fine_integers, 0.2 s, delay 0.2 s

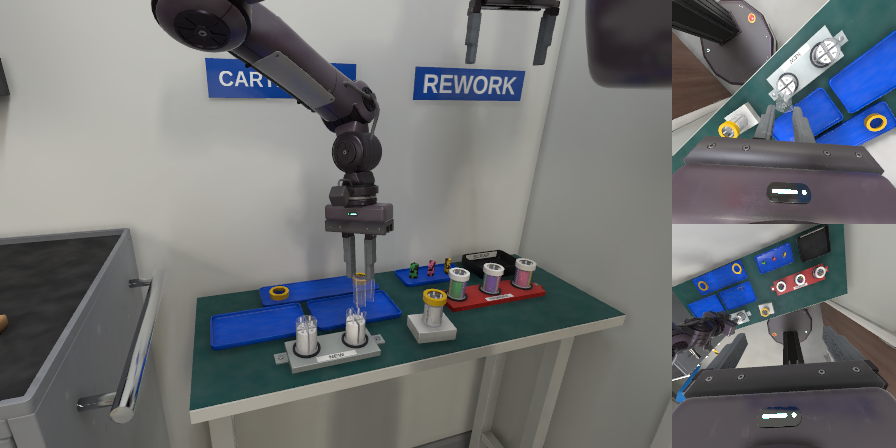R 444 30 496, 0 0 -100, 0 -100 0, 110. L 365 274 136, -17 -4 -98, 52 84 -13, 25. Base. Camera -216 367 439, 94 -8 -34, -8 -100 2
44353,2955,49595,31401,-6,-31,11000,36506,27416,13632,-8287,-28677,1320,2471,0,0,0

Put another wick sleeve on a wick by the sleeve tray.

44318,2988,49602,31396,-3,-38,11000,36564,27318,13098,-8306,-28682,1323,2277,-1,-1,3
